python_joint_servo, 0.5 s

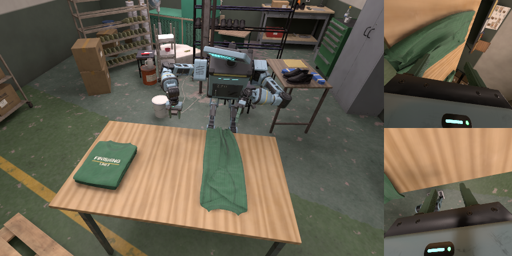R joints -32 130 61 80 108 -84 -155, 583 -384 133, 0 1 -100, 0 -100 -1, 55. L joints 108 33 -73 119 32 -78 -20, 593 61 168, 81 -26 -53, 53 -8 84, 83. Torso joints 338. Base. Camera 1749 -118 1045, -75 -9 -65, -13 99 1
right.servo_j([-0.558, 2.271, 1.059, 1.397, 1.890, -1.473, -2.708])
right.gripper.move(0.055)
left.servo_j([1.883, 0.576, -1.272, 2.083, 0.557, -1.364, -0.352])
left.gripper.move(0.083)
torso.move(0.338)
base.move(0.000, 0.000, 0.000)

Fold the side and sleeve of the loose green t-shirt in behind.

left.servo_j([1.862, 0.583, -1.253, 2.133, 0.676, -1.529, -0.388])
